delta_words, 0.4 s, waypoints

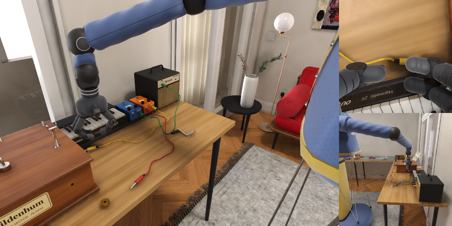R -290 497 731, -3 100 3, -89 -1 -46, 24, tips 0 -24 158, 15 22 160, -15 23 160. Base. Camera 1355, 0 48 88, 100 0 0

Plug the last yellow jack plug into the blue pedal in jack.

R left 9 down 12 away 6 tipright 1 close 1t500500500i500500500m500501500 B500500500
